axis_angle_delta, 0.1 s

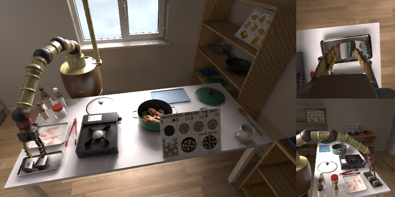R 896 -178 105, 27 -2 -96, -6 -100 0, 67. Base. Camera 1598 398 1022, -76 14 -63, 19 98 -1

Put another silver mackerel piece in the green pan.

position: 0.1 -0.5 -0.2; rotation: -0.32 -0.78 -0.55 0.5
base: 0.0 0.0 0.0
